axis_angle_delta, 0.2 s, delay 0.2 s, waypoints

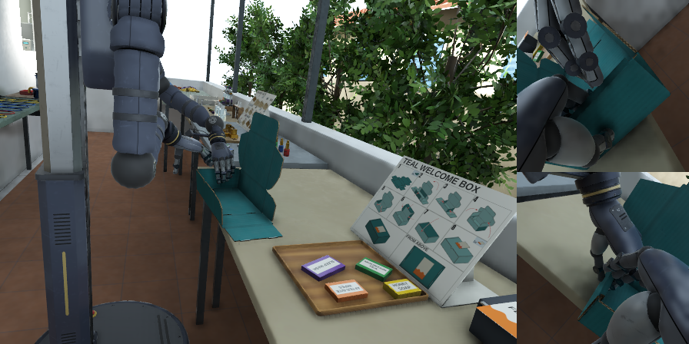R 261 103 890, 19 22 -96, 95 22 24, 96, tips 16 -12 123, 21 106 124, 4 106 125, -12 107 122, -28 103 103. L 368 118 835, 12 -16 -98, 10 98 -15, 3, tips 16 -46 121, 21 -65 125, 4 -64 125, -12 -62 121, -27 -63 109. Base. Camera 35 -1048 1234, 37 89 -28, 93 -35 11

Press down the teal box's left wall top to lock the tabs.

right position: 0.2 0.5 -0.2; rotation: 0.92 0.14 0.35 0.2; thumb: 0.0 0.0 0.0; index: 0.0 -0.1 0.0; middle: 0.0 0.0 0.0; ring: 0.0 0.0 0.0; little: 0.0 0.1 -0.1
left position: 0.0 -0.1 0.0; rotation: -0.27 -0.56 0.78 0.1; gripper: 0.0; thumb: -0.1 -2.3 -1.3; index: 0.0 1.4 -0.4; middle: 0.0 0.7 -0.2; ring: 0.0 0.6 -0.2; little: 0.0 0.1 0.0
base: 0.0 0.0 0.0
